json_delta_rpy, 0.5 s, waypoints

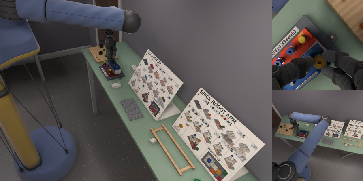R 677 -181 100, 0 -1 -100, 90 44 0, 13, tips 0 -18 176, 15 18 178, -15 18 178. Base. Camera -207 -1364 1004, 54 54 -65, 73 -69 4

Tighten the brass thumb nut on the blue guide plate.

{"arm": {"position": {"x": -0.3, "y": 1.9, "z": 1.0}, "rotation": {"roll": 0.0, "pitch": -0.4, "yaw": -29.9}, "grip": 0.00, "thumb": {"thumb_x": 0.0, "thumb_y": 13.0, "thumb_z": -5.8}, "index": {"index_x": 0.0, "index_y": -9.7, "index_z": -4.5}, "middle": {"middle_x": 0.0, "middle_y": -11.1, "middle_z": -4.2}}}
